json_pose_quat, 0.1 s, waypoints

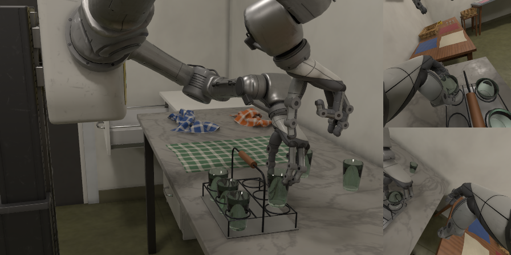R 450 -352 1100, 0 1 -100, 100 1 0, 79, tips 11 4 134, 25 99 136, 7 98 135, -11 43 71. L 481 -168 932, -25 -7 -97, -24 97 -1, 49, tips 13 -18 134, 26 -83 135, 7 -83 135, -11 -47 60. Base. Camera 17 -1043 1319, 26 93 -26, 96 -27 0
{"right": {"position": [0.450, -0.352, 1.100], "rotation": [0.004, -0.702, -0.712, -0.002], "gripper": 0.079, "thumb": [0.011, 0.004, 0.134], "index": [0.025, 0.099, 0.136], "middle": [0.007, 0.098, 0.135], "ring": [-0.011, 0.043, 0.071]}, "left": {"position": [0.481, -0.168, 0.932], "rotation": [0.130, 0.117, -0.984, 0.020], "gripper": 0.049, "thumb": [0.013, -0.018, 0.134], "index": [0.026, -0.083, 0.135], "middle": [0.007, -0.083, 0.135], "ring": [-0.011, -0.047, 0.060]}, "base": [0.000, 0.000, 0.000]}

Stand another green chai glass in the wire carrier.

{"right": {"position": [0.450, -0.351, 1.100], "rotation": [0.005, -0.706, -0.708, -0.003], "gripper": 0.078, "index": [0.025, 0.097, 0.136], "ring": [-0.011, 0.044, 0.070]}, "left": {"position": [0.482, -0.168, 0.929], "rotation": [0.129, 0.122, -0.984, 0.018], "gripper": 0.035, "thumb": [0.014, -0.034, 0.132], "index": [0.024, -0.074, 0.134], "middle": [0.007, -0.073, 0.133]}}
